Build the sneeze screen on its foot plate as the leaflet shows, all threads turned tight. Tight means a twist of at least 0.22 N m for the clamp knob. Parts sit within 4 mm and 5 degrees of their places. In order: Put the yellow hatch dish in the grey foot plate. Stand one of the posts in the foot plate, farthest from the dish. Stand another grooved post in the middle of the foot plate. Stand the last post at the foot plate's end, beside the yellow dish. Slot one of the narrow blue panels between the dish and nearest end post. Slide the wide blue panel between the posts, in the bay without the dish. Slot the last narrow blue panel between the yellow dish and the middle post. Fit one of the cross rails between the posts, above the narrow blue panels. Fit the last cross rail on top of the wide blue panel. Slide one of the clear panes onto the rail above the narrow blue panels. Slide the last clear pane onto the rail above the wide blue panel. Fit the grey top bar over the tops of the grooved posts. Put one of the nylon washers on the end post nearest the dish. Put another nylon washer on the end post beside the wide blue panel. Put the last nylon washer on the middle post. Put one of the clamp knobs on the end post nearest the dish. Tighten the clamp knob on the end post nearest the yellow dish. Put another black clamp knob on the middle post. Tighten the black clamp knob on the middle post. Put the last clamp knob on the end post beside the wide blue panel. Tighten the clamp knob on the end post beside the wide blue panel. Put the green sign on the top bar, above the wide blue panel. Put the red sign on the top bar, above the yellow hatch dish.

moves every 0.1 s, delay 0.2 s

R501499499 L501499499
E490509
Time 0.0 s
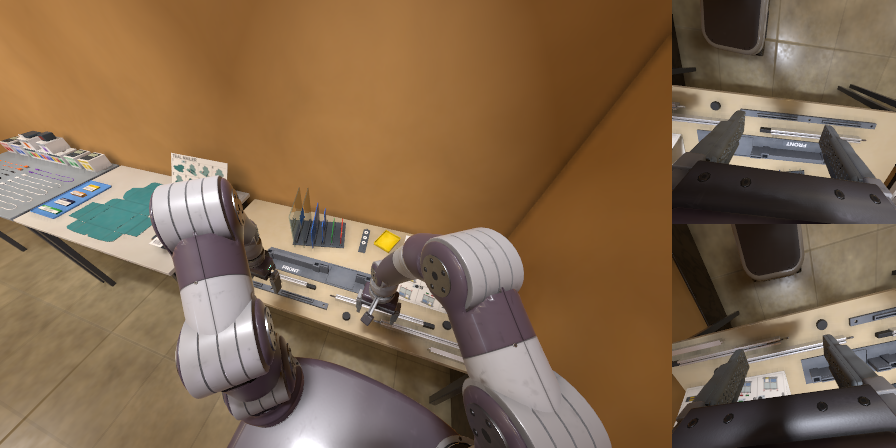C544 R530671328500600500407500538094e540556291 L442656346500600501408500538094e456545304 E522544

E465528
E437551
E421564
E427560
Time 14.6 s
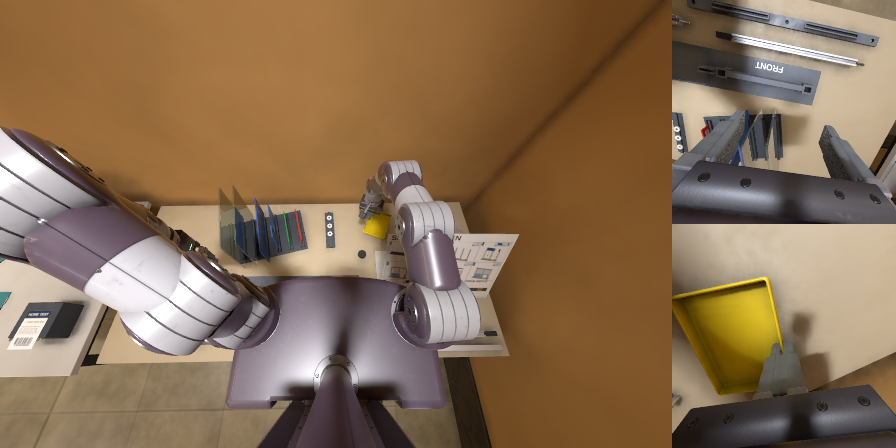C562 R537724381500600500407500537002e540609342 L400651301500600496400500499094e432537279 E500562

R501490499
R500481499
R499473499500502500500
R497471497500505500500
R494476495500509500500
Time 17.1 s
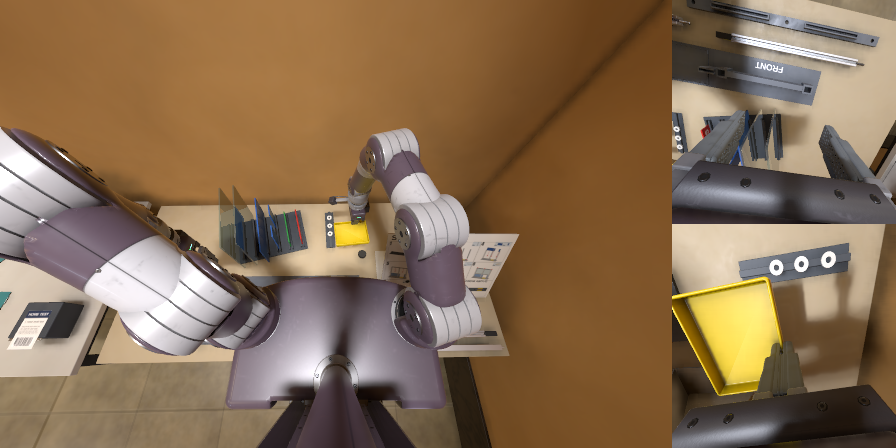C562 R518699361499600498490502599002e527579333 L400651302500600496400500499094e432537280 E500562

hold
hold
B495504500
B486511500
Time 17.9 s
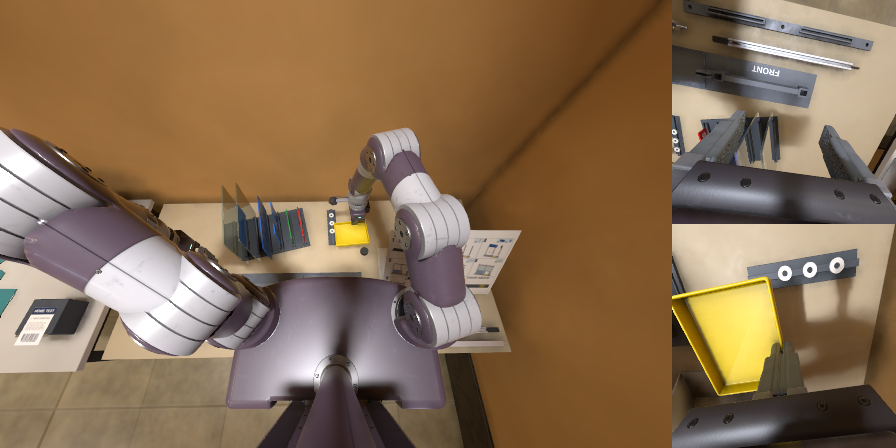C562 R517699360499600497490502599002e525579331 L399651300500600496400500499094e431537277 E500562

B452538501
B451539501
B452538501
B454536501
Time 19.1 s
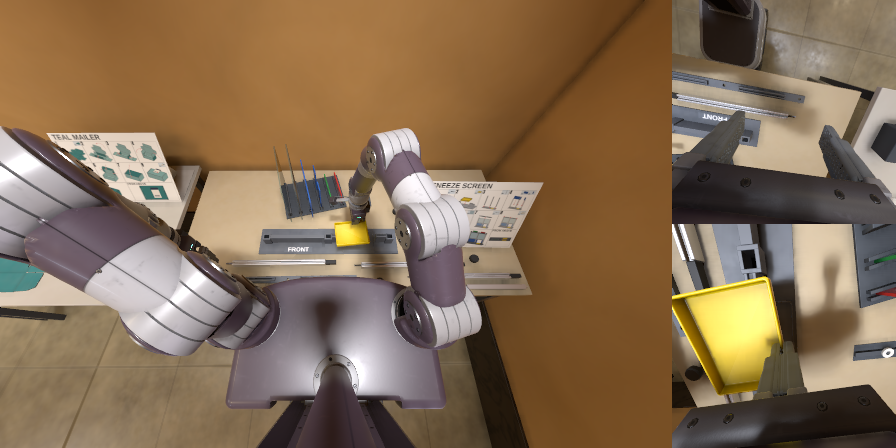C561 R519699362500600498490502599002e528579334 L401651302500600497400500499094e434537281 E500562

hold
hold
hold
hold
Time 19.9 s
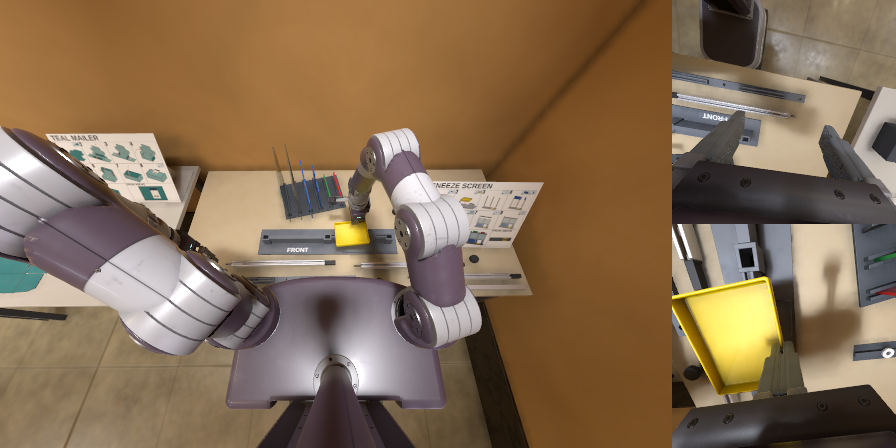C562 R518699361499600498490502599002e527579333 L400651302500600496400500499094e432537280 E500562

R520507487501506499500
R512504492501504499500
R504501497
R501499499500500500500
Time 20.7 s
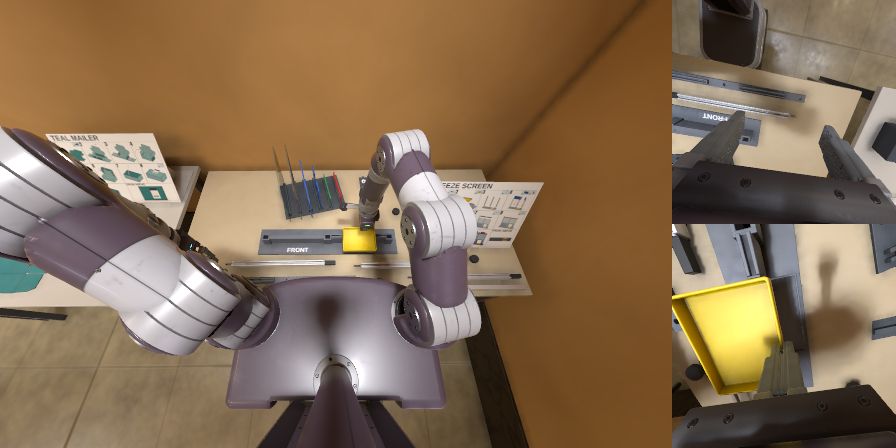C562 R527703356500600500500500600002e532580333 L400651302500600496400500499094e432537280 E500562

R501514507
R501517509501500501500
R501519509
R502520509
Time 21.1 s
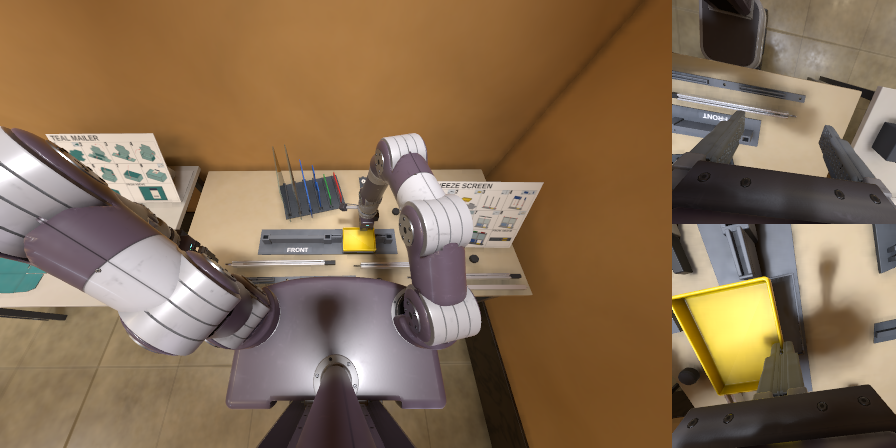C562 R527706358500600500500500600002e532584335 L400651302500600496400500499094e432537280 E500562

R502518507
R501515506
R500511504501499501500
R500507501
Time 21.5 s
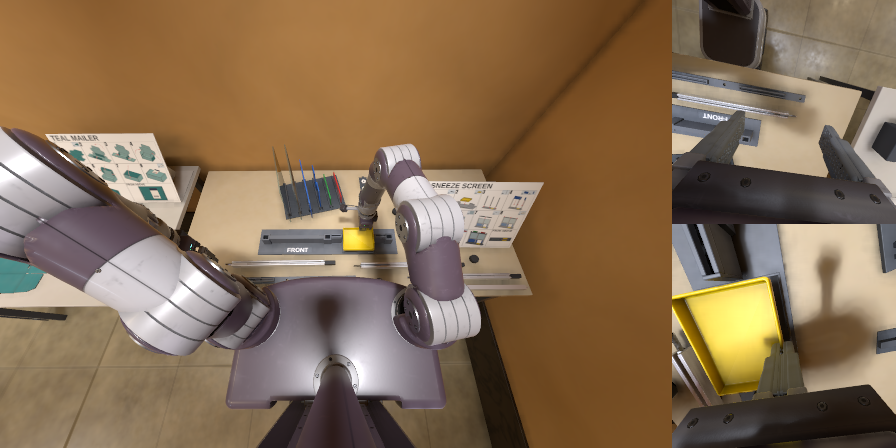C562 R528715362499600500500500600002e533593338 L400651302500600496400500499094e432537279 E500562

hold
hold
R501499499
hold
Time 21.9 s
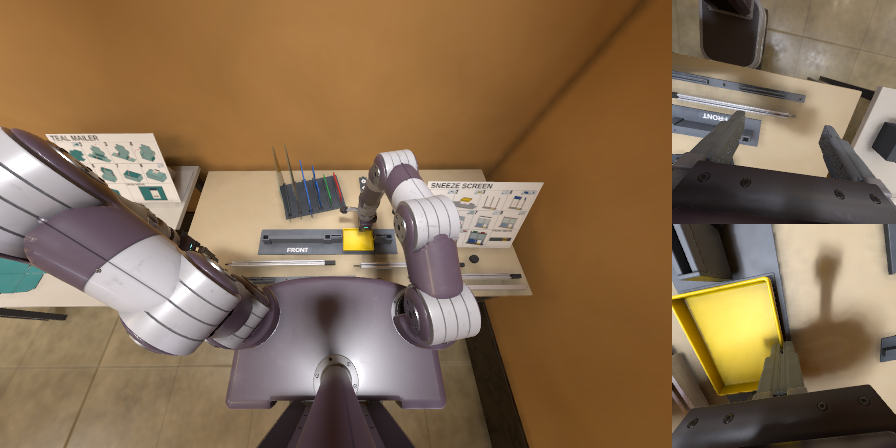C562 R527720363499600501499499600002e533597338 L400651302500600496400500499094e432537279 E500562

hold
R500501499
R500503499500501500500
R500504499
R501504499
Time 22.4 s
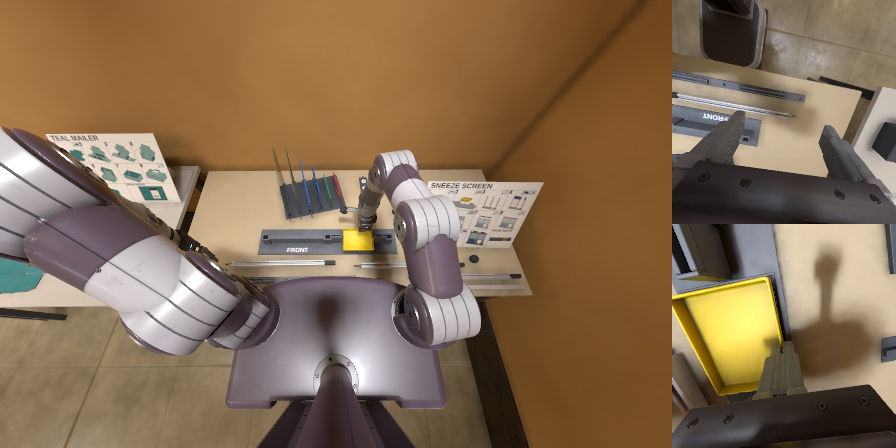C562 R527720363499600501499499600002e533598339 L400651302500600496400500499094e432537279 E500562

R501503499
hold
hold
R500501499500500500532
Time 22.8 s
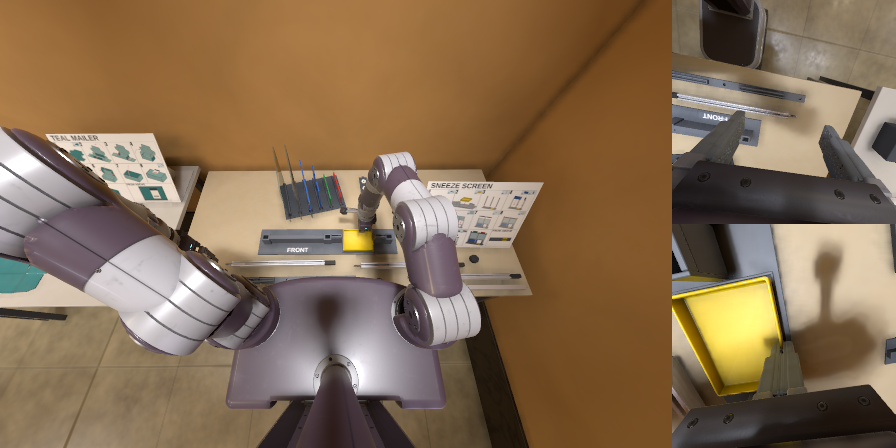C562 R528722364499600501500499600002e533599339 L400651302500600496400500499094e432537280 E500562

hold
hold
hold
R501494498
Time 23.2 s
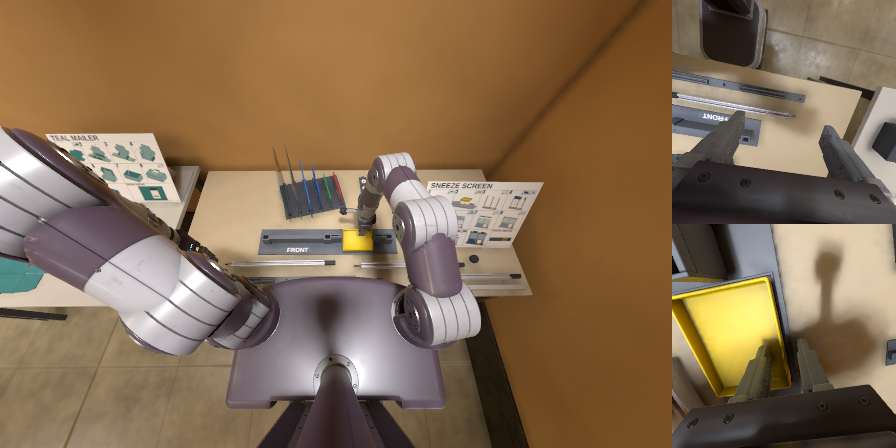C562 R527722363499600501500499600034e532600339 L400651302500600496400500499094e432537279 E500562

R501485499
R501477499500500501500
R502472498
R505473496500500502500
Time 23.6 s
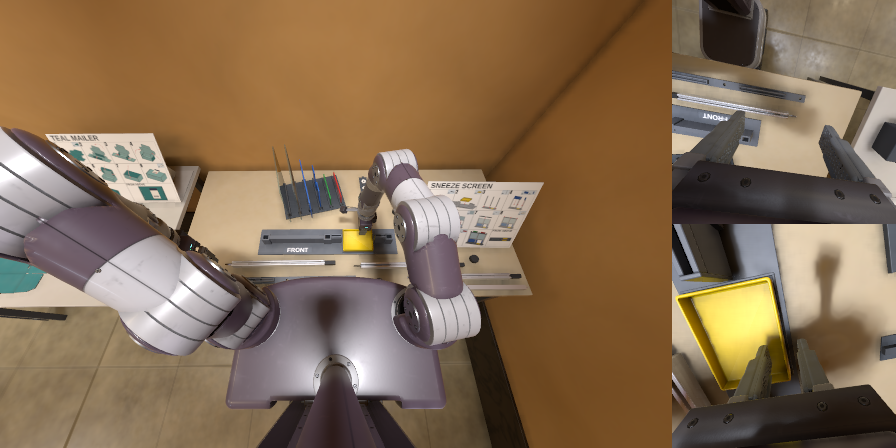C562 R528719363499600501500499600034e533597338 L400651302500600496400500499094e432537279 E500562

R508478494500501505500
R514483489502502505500
R520487483504503504500
R526490476505503502500
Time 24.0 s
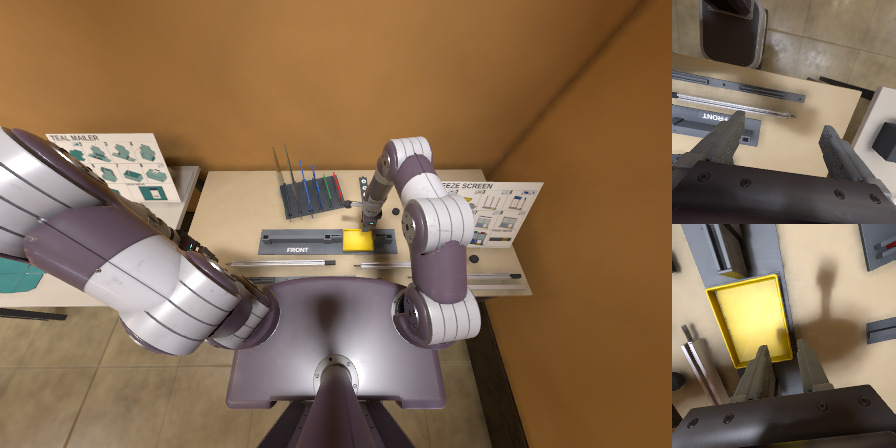C562 R530707362494600502501498600034e536586336 L400651302500600496400500499094e432537280 E500562

R532493471506504498500
R539496468506504493500
R544499468505503490500
R548501471503502488500
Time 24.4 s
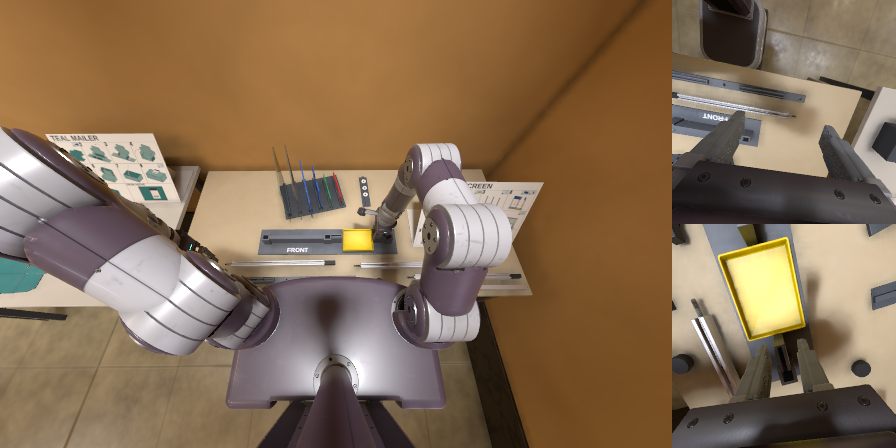C562 R542704351494599511507489599034e545580326 L400651302500600496400500499094e432537280 E500562

R549502475501501488500
R552503477499501489500
R553504478497500490500
R552504479496499490500
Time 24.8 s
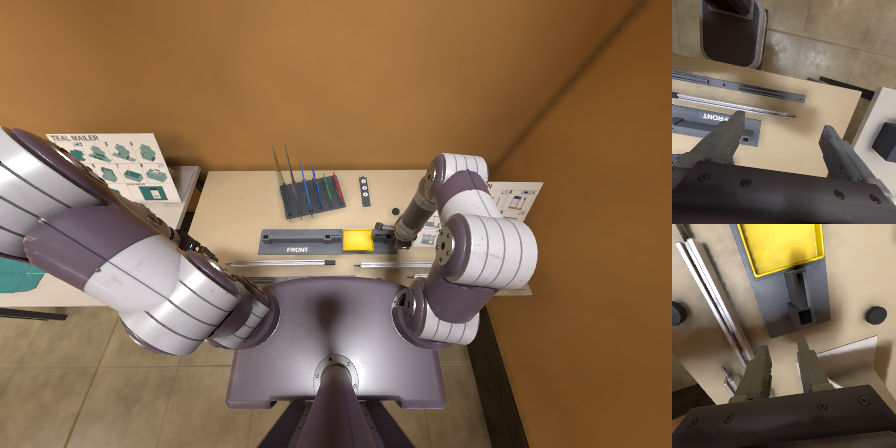C562 R561704341509598515507484598034e554579318 L400651302500600496400500499094e432537280 E500562

R553503480496499490500
R552502481496499491500
R552502480496499490500
R552502480497499490500
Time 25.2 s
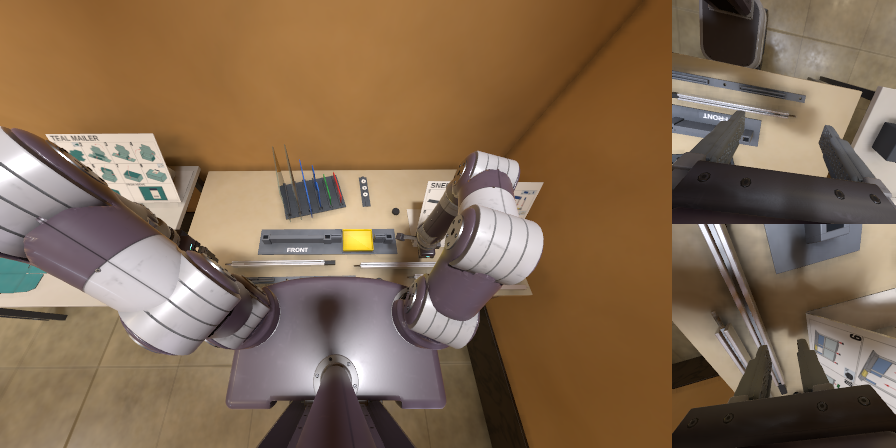C562 R587705331524597510504488599034e568580319 L400651302500600496400500499094e432537280 E500562

R553502480497499490500
R552502480497499490500
R552501481497499490500
R552501481496500491500
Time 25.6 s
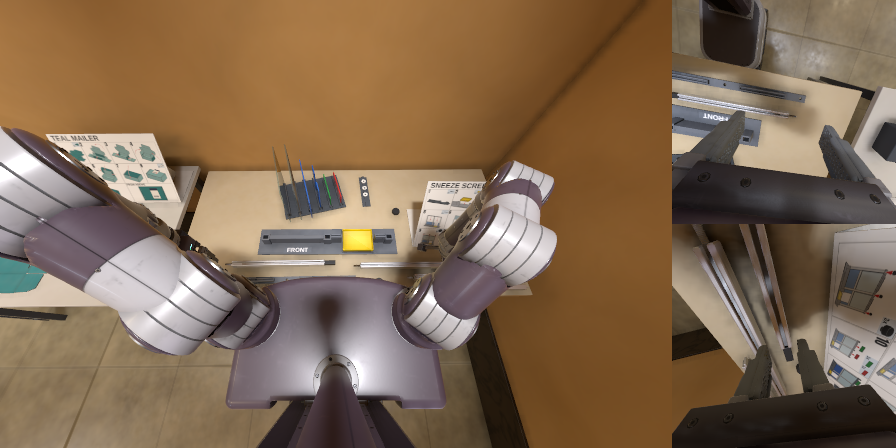C562 R609706322536593506502493600034e583583315 L400651302500600496400500499094e432537280 E500562

R551500481496500491500
R546500483497499491500
R537500487498499493500
R524500491498500495500
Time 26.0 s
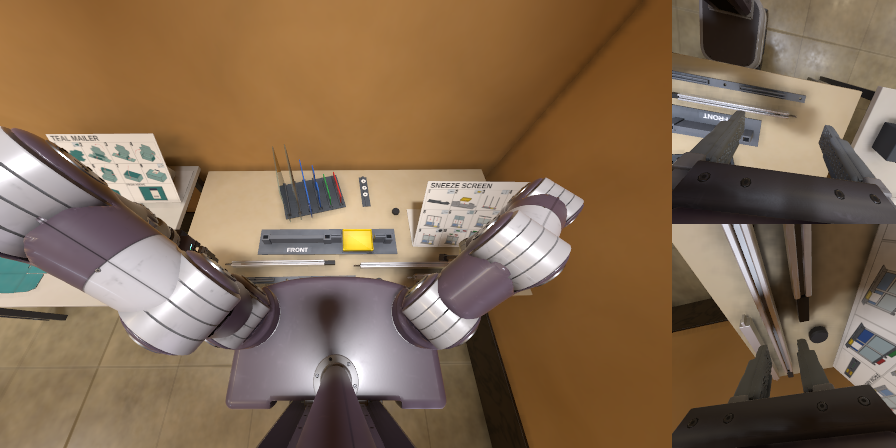C562 R629707314547588502501498600034e595587308 L400651302500600496400500499094e432537280 E500562

R511499496
hold
hold
hold
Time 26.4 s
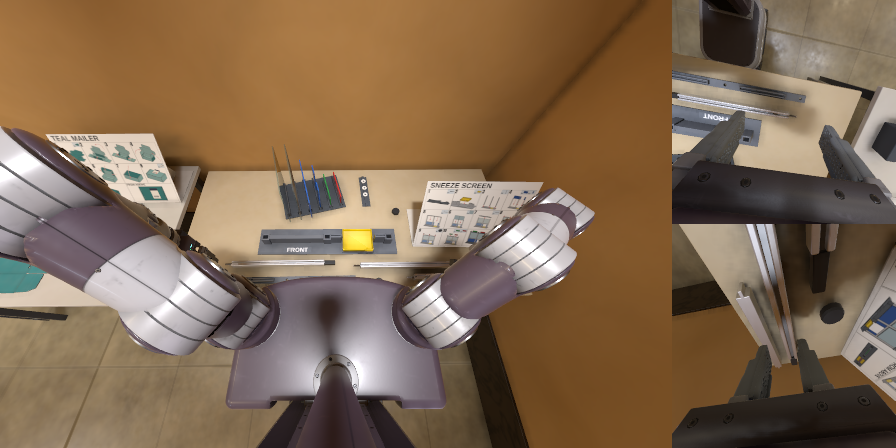C562 R640707310553585500500500600034e600590304 L400651302500600496400500499094e431537280 E500562

hold
hold
R498500500
hold
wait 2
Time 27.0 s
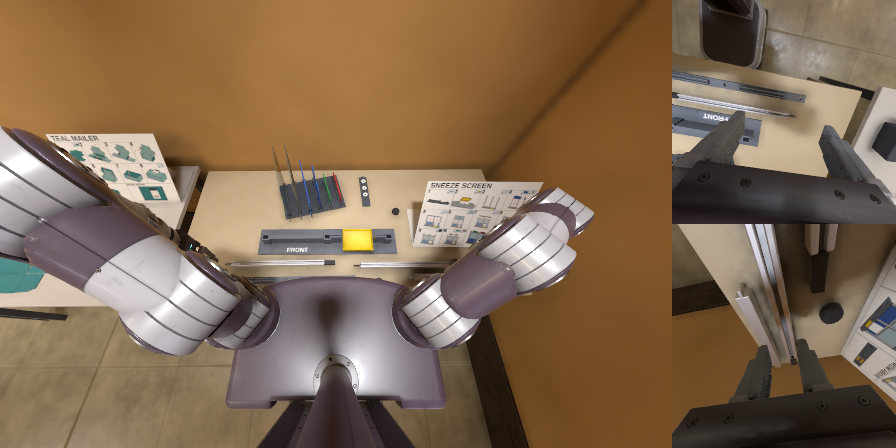C562 R640707310553585500500500600034e600590304 L400651302500600496400500499094e432537280 E500562

R504505502500499500500
R510512504501499500500
R514519504501499500500
R516523503
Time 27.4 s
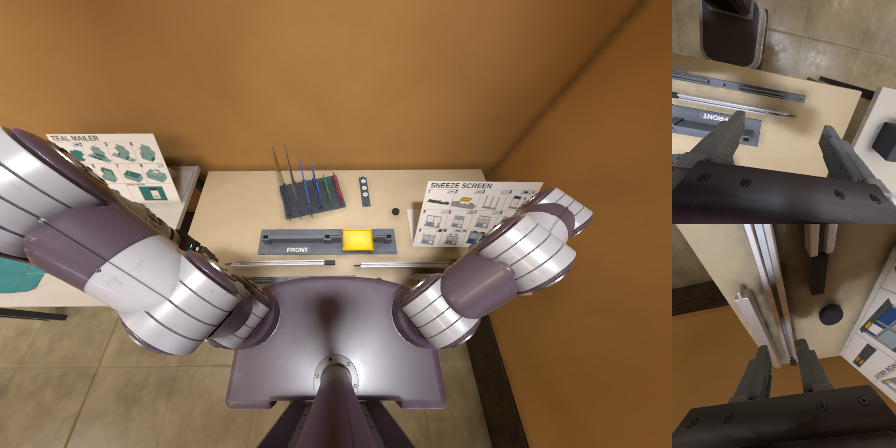C562 R641708311553585500500500600034e601591304 L400651302500600496400500499094e432537280 E500562

R515522501
R513519500
R508514500
R505508500
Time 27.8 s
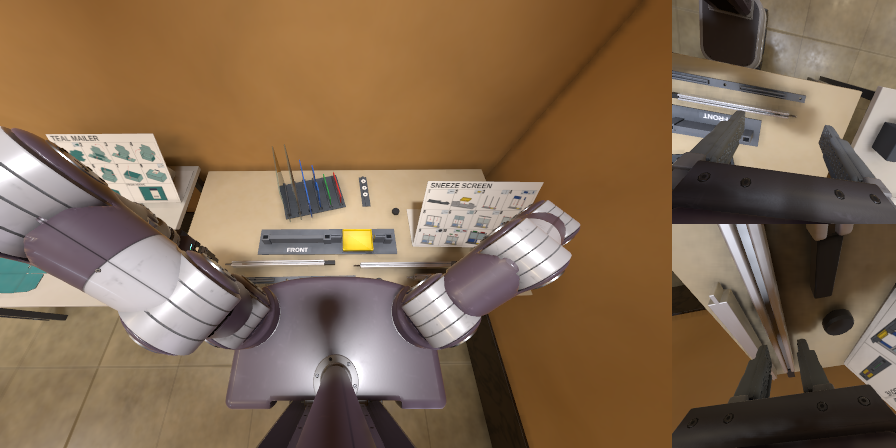C562 R647717312553585501499500600034e604601304 L400651302500600496400500499094e431537280 E500562

R502503499
hold
hold
R499499500500500500466
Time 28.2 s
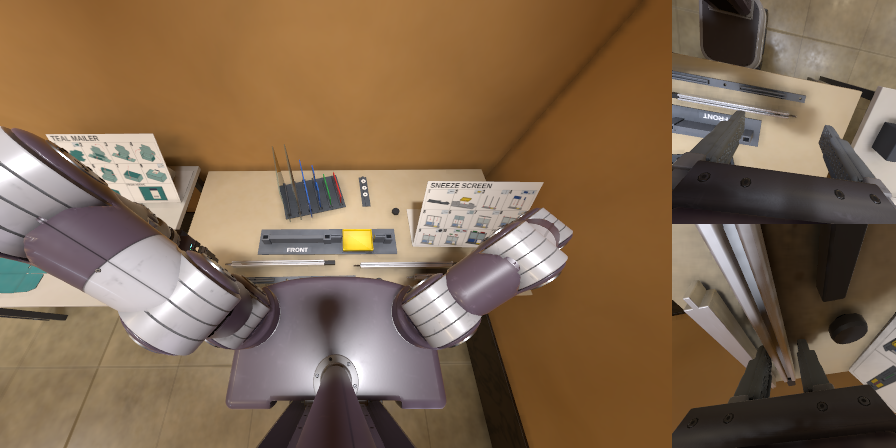C562 R650722312553585501499500600034e606606303 L400651302500600496400500499094e431537280 E500562

hold
hold
hold
hold
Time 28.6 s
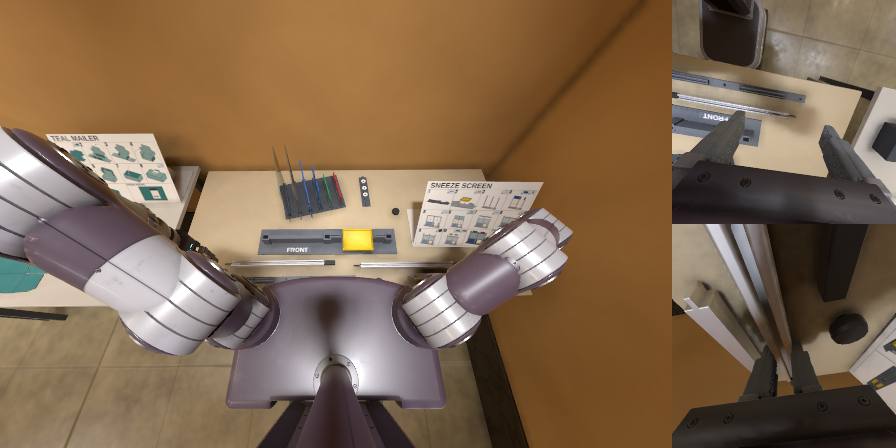C562 R650722312553585501499500600022e606606303 L400651302500600496400500499094e432537280 E500562

hold
R500490499
R499481500
R494473501500500501500
R486470502500500503500
R473473505500500506500
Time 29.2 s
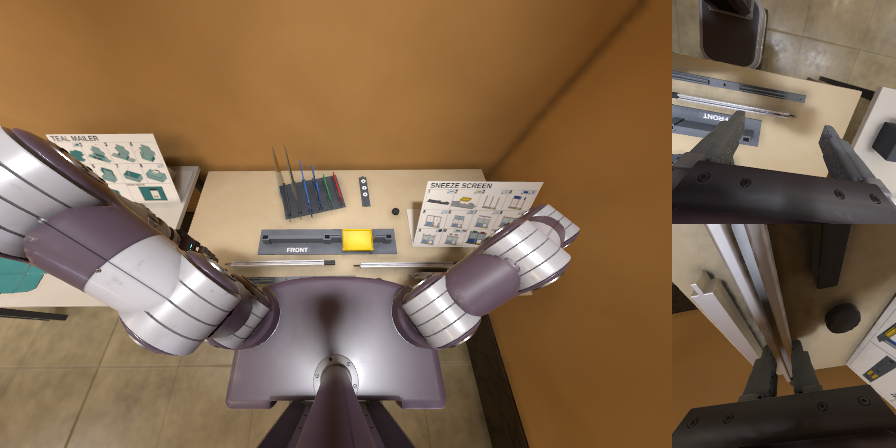C562 R650718312553585501499500600022e605602303 L400651302500600496400500499094e431537280 E500562

R461479508499501509500
R452484510499500511500
R447486511499500512500
R445487511500500512500
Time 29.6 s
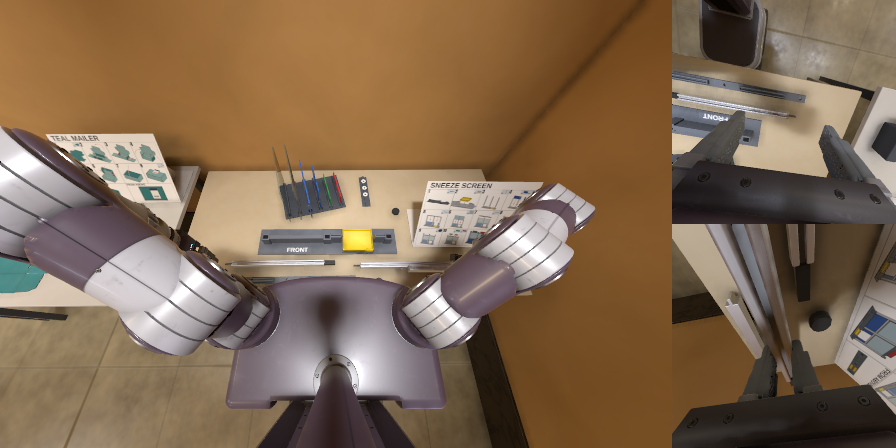C562 R637707315545590500499500600022e600589306 L400651302500600496400500499094e431537280 E500562

R444487510500500512500
R444488509500500512500
R443488509500500512500
R443488509500499513500
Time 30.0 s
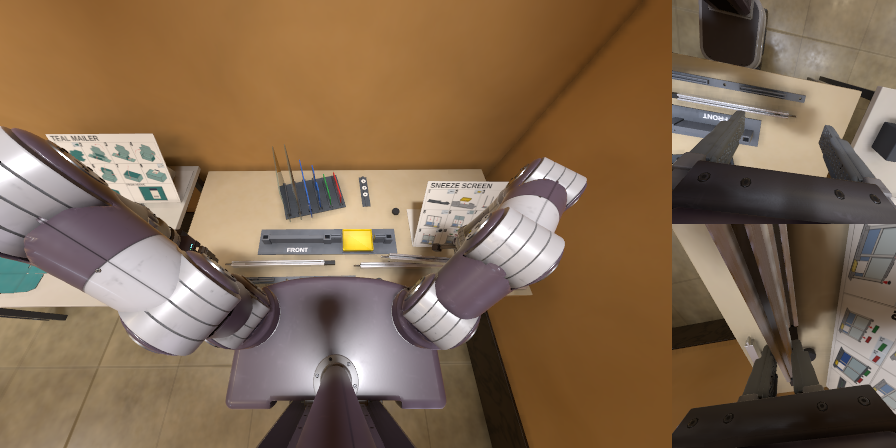C562 R613701320529596500499500600022e590578312 L400651302500600496400500499094e432537280 E500562

R443488509500499513500
R443488509500500513500
R443488509500500513500
R444488509500500513500
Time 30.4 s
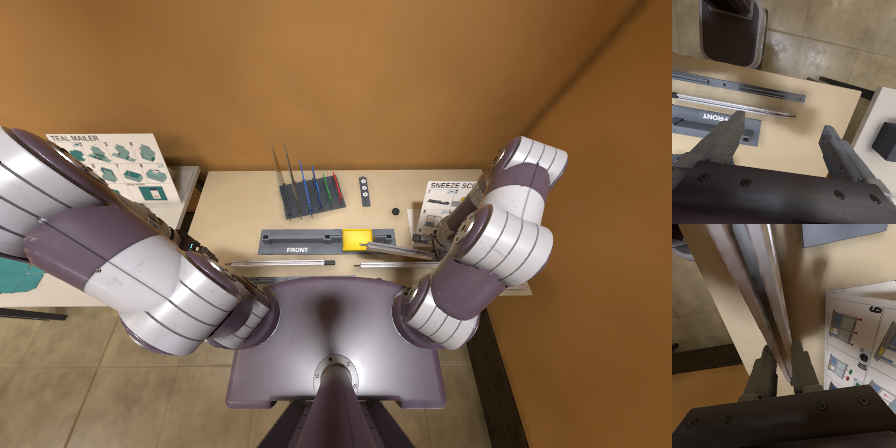C562 R588696324512599500499500600022e579571317 L400651302500600496400500499094e432537280 E500562

R443488508500500513500
R443488508500500513500
R443488508500499513500
R443488509500499513500
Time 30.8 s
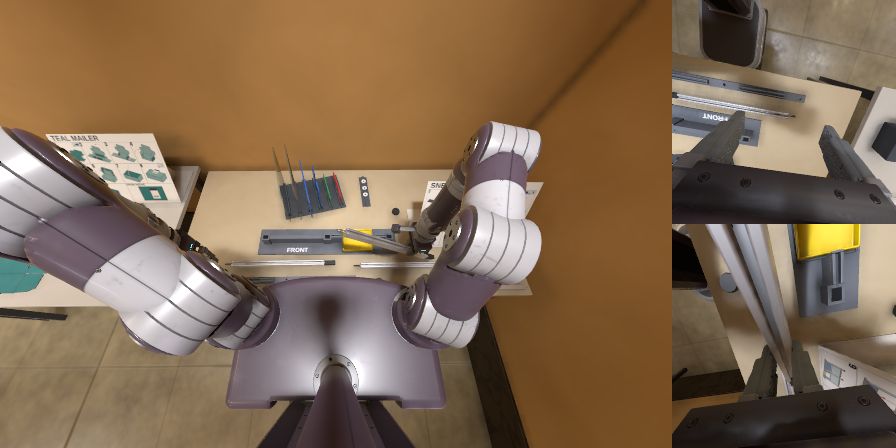C562 R564692328495600499499501600022e566566320 L400651302500600496400500499094e432537280 E500562

R444488508500500513500
R443487508500500513500
R443486509501500513500
R444485509501500513500
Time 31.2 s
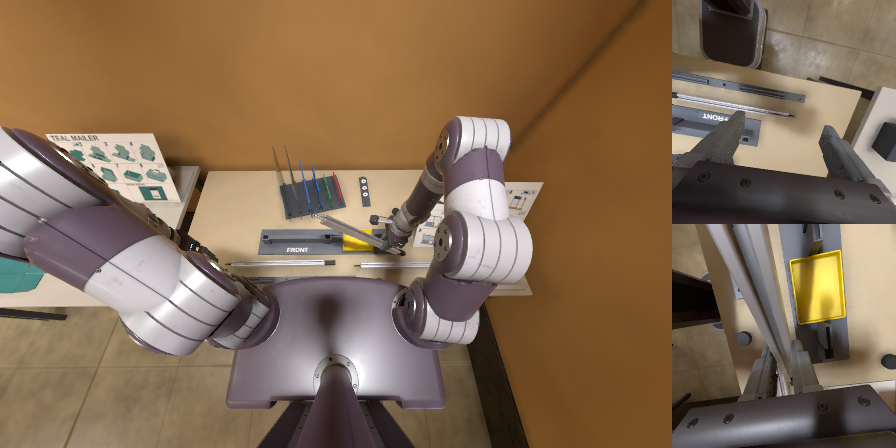C562 R539687332478598499499501600022e553563321 L400651302500600496400500499094e432537280 E500562

R445485507500500513500
R444484508500500513500
R444484508500500513500
R444484508500500513500
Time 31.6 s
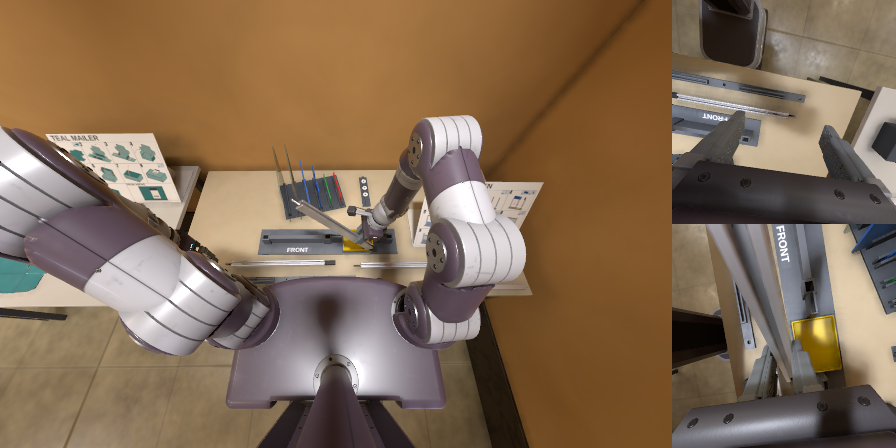C562 R518682335464593499499501600022e541561319 L400651302500600496400500499094e432537280 E500562

R445485508500500513500
R445485508500500512500e478503500
R445485508501500512500e477505500
R444485510501500513500e477508500
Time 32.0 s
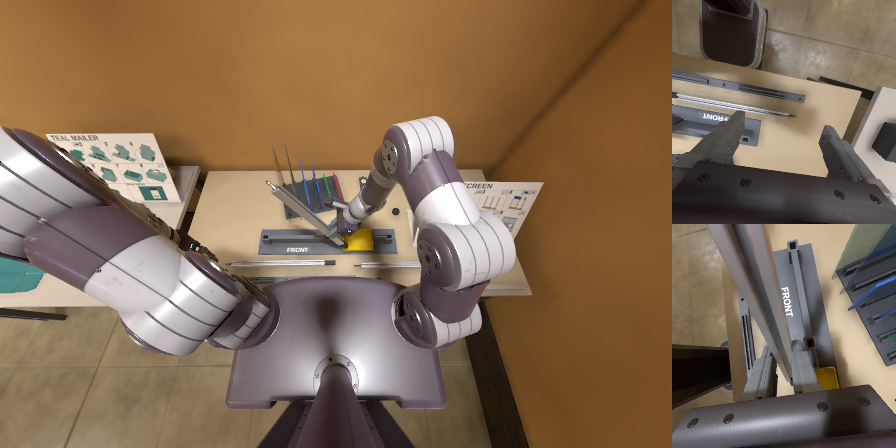C562 R490676339447585498499502600022e530562318 L400651302500600496400500499094e432537280 E500562

R444486511500500513500e478510501
R445488511500500512500
R446490512501501512500
R445492513501501512500
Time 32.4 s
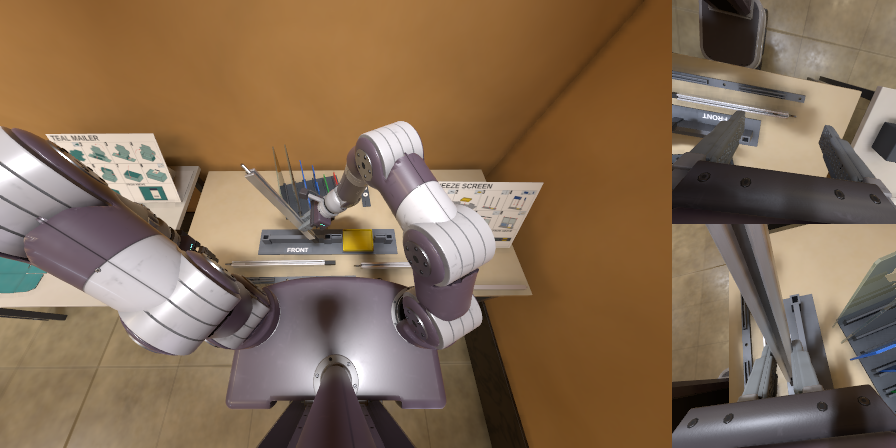C562 R466671344434575498499502600022e520565318 L400651302500600496400500499094e432537280 E500562

R445494514501500512500
R446497514502500512500
R449501513502501511500
R458503510501501510500
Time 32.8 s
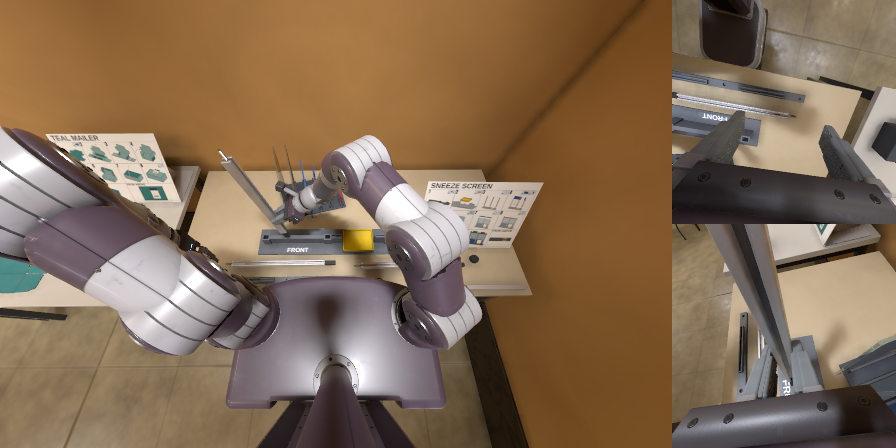C562 R442669350423564498498501600022e510573319 L400651302500600496400500499094e432537280 E500562

R469502507501501508500
R483500503501501505500
R495498501
hold
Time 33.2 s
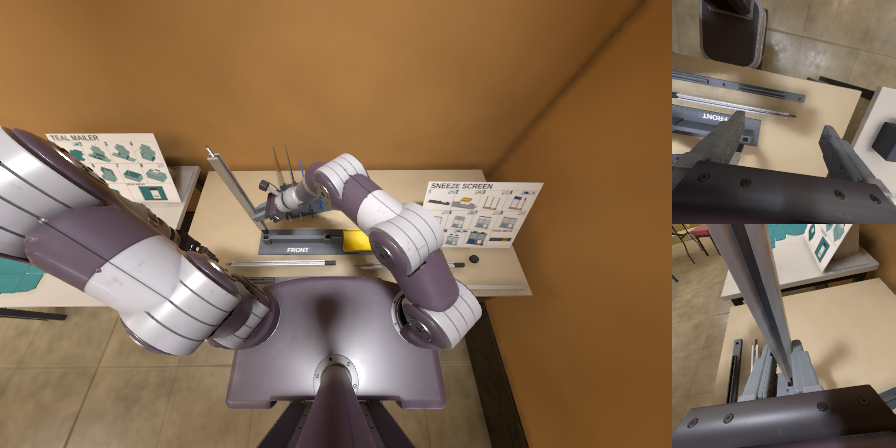C562 R425671353416554499499500600022e502585320 L400651302500600496400500499094e433537279 E500562

hold
hold
hold
R501498499
hold
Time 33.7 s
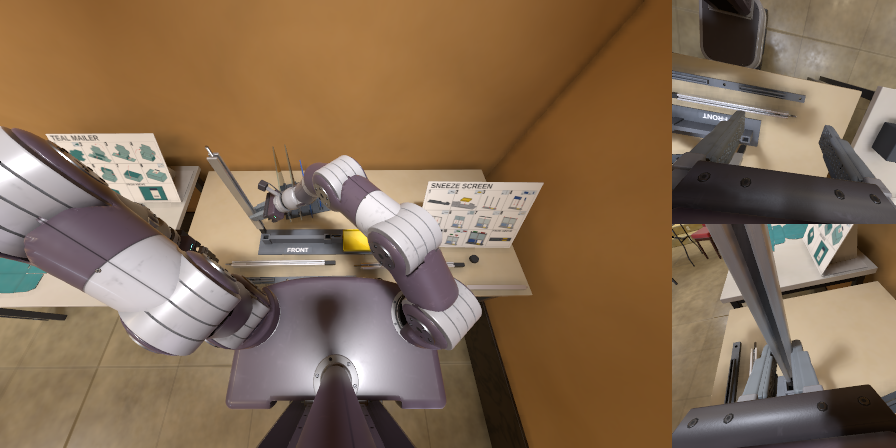C562 R425671354415553500500500600022e501586321 L400651302500600496400500499094e433537280 E500562

R502498499
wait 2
R501498499
R502499497500500501500
R503502495
R503505493500500501500
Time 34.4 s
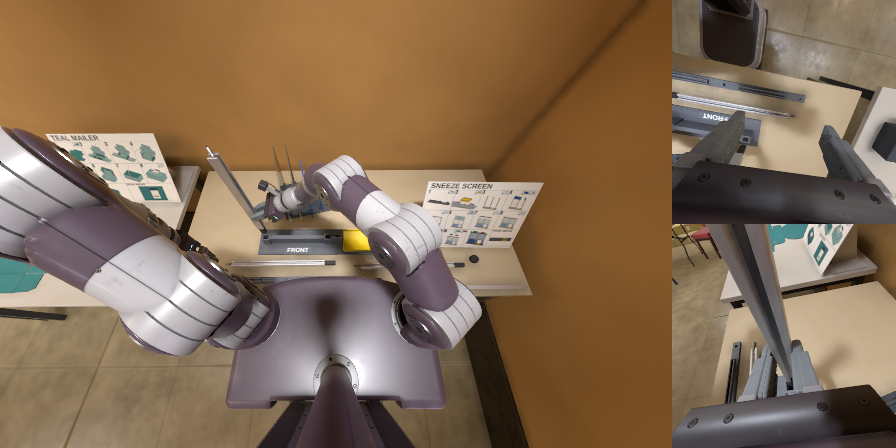C562 R425671354415553500500500600022e502586321 L400651302500600496400500499094e433537280 E500562

R503507493500500501500
R503506494500500501500
R502504496
R501503498
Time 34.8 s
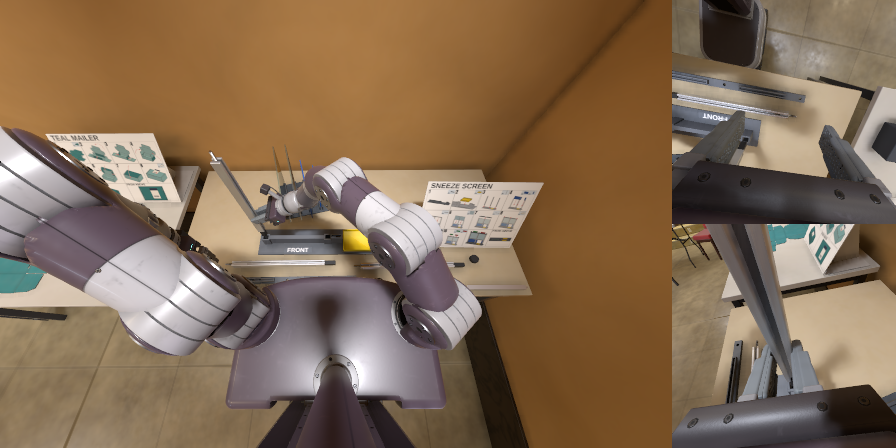C562 R426673352415552500500500600022e501587320 L400651302500600496400500499094e433537280 E500562

hold
hold
hold
hold
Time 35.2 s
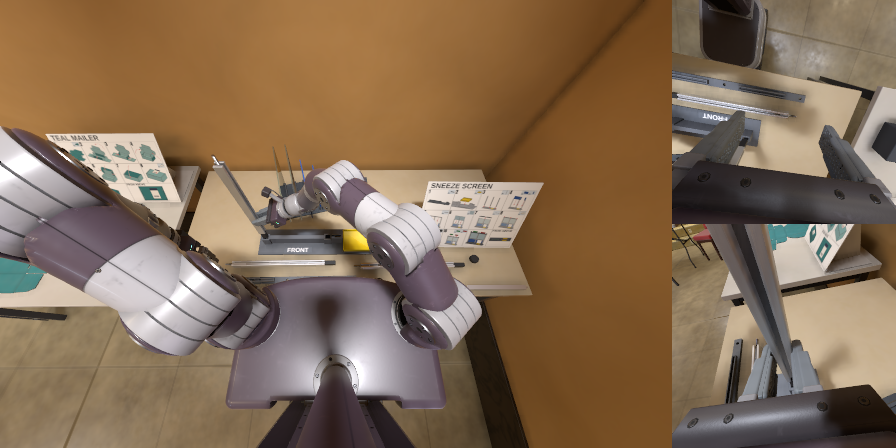C562 R426675351415552500500500600022e501589320 L400651302500600496400500499094e433537280 E500562

hold
R502498498
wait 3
R500501499
R500503499
R500505499
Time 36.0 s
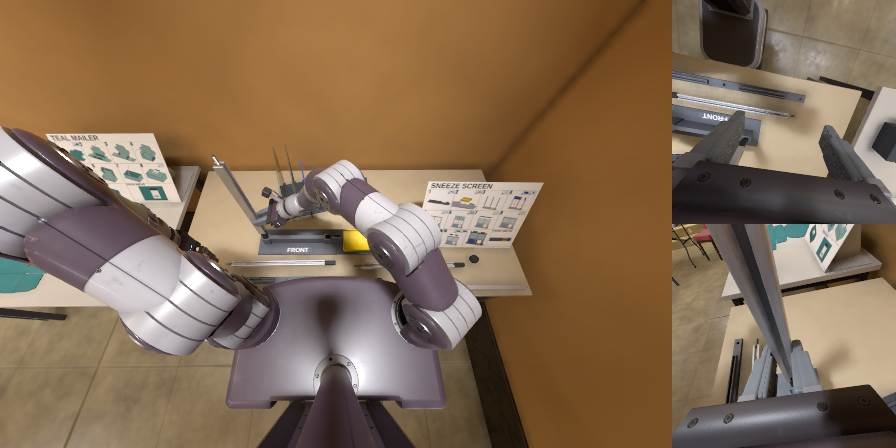C562 R426675351415552500500500600022e501588320 L400651302500600496400500499094e433537280 E500562

R501506500500501501500
R501506500
R501505499
hold
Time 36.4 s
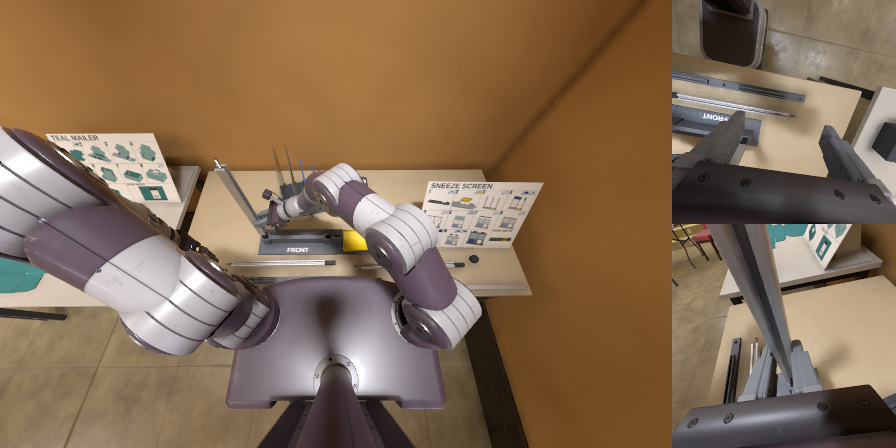C562 R426678351414552500500500600022e501591321 L400651302500600496400500499094e433537280 E500562

hold
hold
hold
R501502499
R501506499
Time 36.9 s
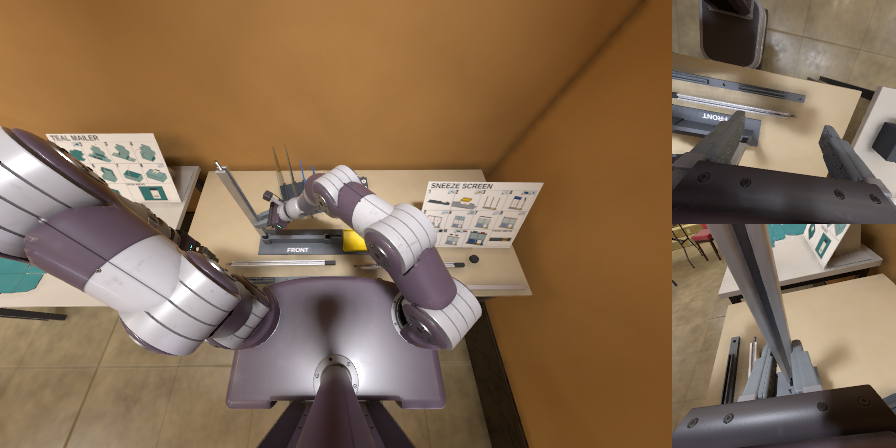C562 R426680351414552501501500600022e501592321 L400651302500600496400500499094e433537280 E500562

R501509498500499501500
R501511498
R501511499
R501510499
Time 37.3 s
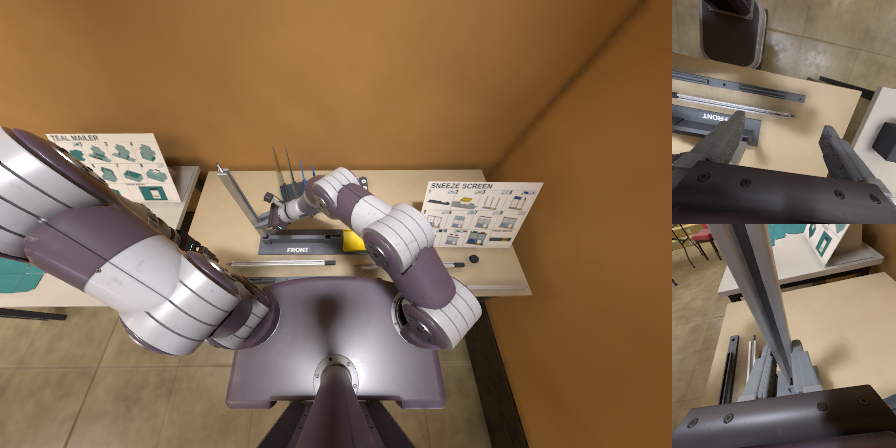C562 R425682351414551500500500600022e500595321 L400651302500600496400500499094e432537280 E500562

R501507499
R501505499
R502502499
hold
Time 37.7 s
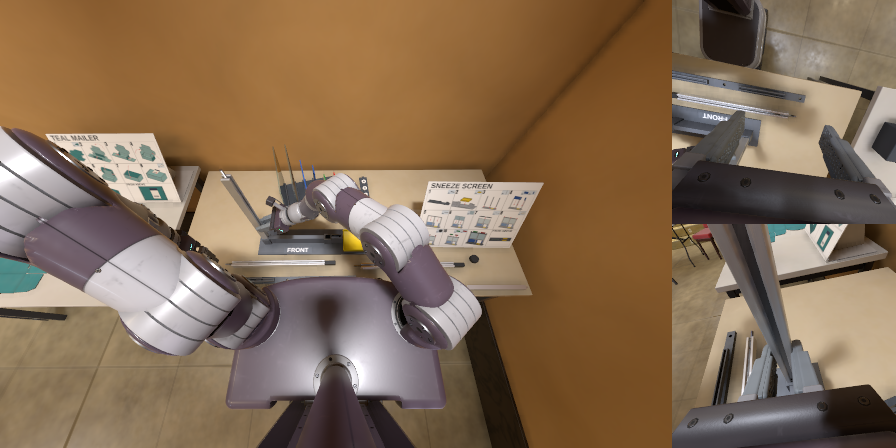C562 R425687351414551500500500600022e500600322 L400651302500600496400500499094e432537279 E500562

R501500498
hold
R501501498500500499528
hold
hold
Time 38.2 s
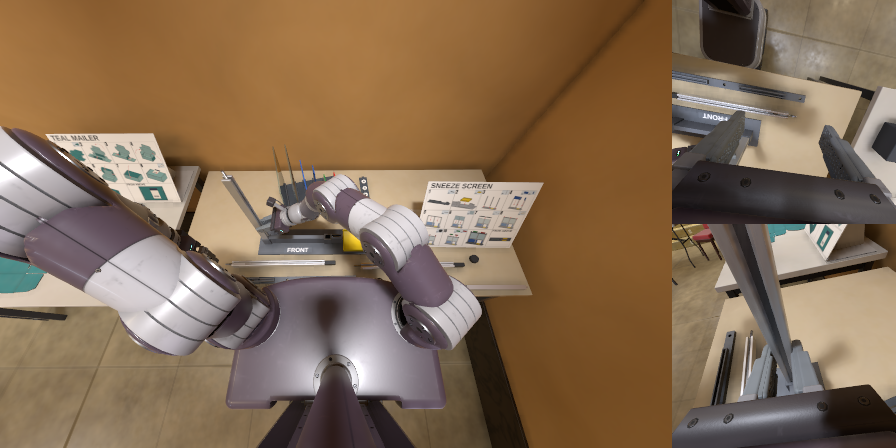C562 R425688351414551500500500600022e500601322 L400651302500600496400500499094e432537280 E500562

hold
R502498500
R509496500
R518495499
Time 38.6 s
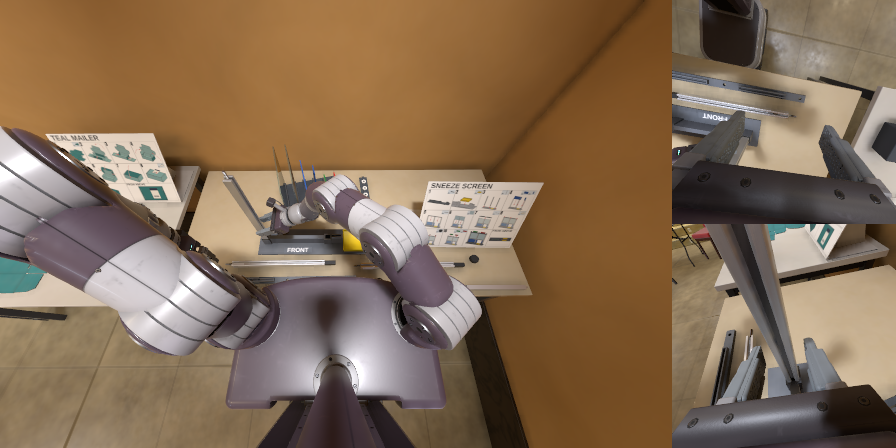C562 R426689351414552500500500600050e500601322 L400651302500600496400500499094e432537280 E500562

R525493499
R529493499500500499506
R526496498499499495500
R520500496498498491500
